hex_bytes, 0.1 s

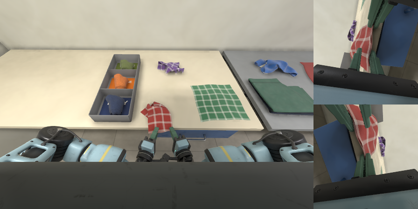R 76 546 238, -27 21 94, 0 -98 22, 2. L -2 541 229, 33 19 92, -1 98 -20, 21. Base. Head 0 54. Camera 1350, 0 81 59, 100 0 0

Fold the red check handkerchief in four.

800800800800800800FFF7C78027EB800800800D59800800800800800
